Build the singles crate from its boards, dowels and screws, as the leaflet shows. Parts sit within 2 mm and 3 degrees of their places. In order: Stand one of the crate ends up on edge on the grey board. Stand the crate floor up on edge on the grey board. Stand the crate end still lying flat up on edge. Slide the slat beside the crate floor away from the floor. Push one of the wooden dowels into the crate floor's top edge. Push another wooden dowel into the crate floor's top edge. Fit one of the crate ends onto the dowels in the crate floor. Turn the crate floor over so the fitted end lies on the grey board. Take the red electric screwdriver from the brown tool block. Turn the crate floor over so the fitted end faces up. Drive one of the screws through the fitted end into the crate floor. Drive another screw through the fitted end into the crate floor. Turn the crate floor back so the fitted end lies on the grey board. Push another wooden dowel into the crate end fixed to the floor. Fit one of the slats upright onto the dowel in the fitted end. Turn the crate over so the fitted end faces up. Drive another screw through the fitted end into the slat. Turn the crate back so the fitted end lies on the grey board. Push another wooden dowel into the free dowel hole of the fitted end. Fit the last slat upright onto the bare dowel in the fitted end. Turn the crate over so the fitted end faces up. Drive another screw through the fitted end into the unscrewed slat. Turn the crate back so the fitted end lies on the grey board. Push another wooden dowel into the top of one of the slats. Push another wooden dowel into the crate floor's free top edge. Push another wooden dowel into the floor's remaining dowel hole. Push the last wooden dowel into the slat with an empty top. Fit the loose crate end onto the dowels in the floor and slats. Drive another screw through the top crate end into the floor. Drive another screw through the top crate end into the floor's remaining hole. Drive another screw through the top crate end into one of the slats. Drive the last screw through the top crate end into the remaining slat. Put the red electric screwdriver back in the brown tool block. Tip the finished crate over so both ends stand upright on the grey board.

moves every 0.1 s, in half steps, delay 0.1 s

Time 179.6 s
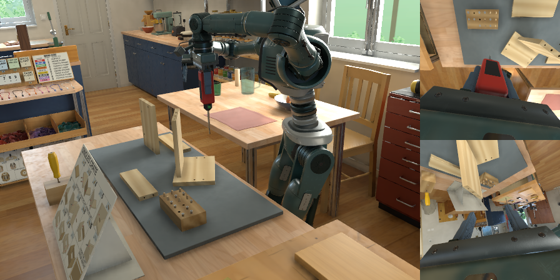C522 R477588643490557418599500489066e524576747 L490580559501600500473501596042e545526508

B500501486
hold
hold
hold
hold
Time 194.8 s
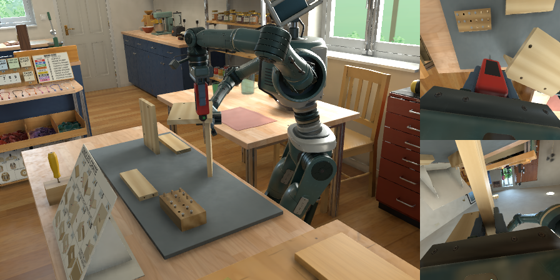C522 R489632619498498400600500498018e524607736 L486591563501600500479501598042e539537510

R502500500
hold
hold
hold
R500498502498500502500
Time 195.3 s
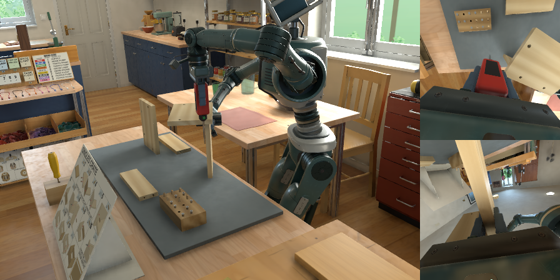C522 R489633618498498400600500498018e524608735 L486591563501600500479501598042e539537510

R500504502500500502500
R500506500502500500500
R502504500502500500500
R502500500502500500500
hold
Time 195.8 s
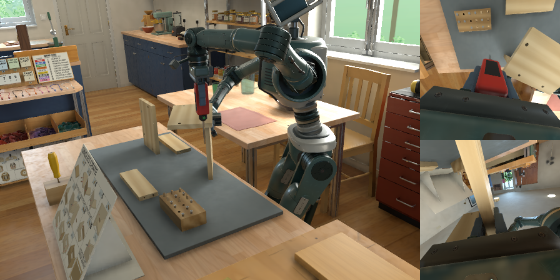C522 R489634619498502400600499498018e523606735 L486591563501600500479501598042e539537510

hold
hold
R502502500
R502506500
hold
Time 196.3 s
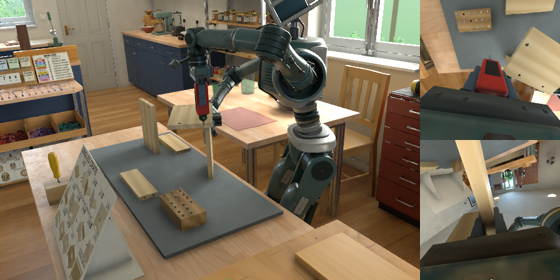C522 R489635619498502400600498498018e523607735 L486591563501600500479501598042e539537510

R500506498
hold
R502506498
R502506498
hold
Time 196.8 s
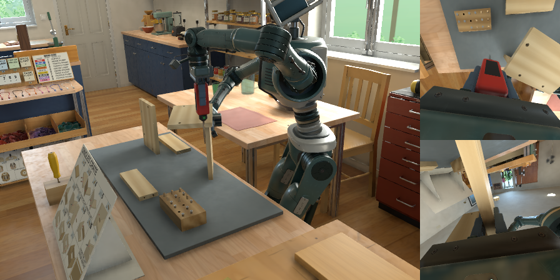C522 R489635619498501400600499498018e524607735 L486591563501600499479501598042e539537510

hold
L493506493500498500500
L484520482500496500500
L474538469500492500500e490536485
L462552459500488502500
L456562453500488502500e486548484
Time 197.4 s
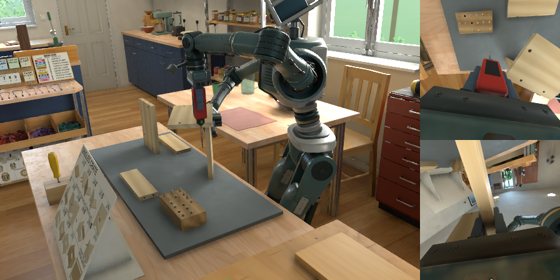C522 R489635619498501400600499498018e524607735 L483596560501600499476501597042e537541508

L453566450500488502500e486544488
L455566449500486500500
L455566449500486502500
L460562457500488502500
L467558464500490500500e484536498
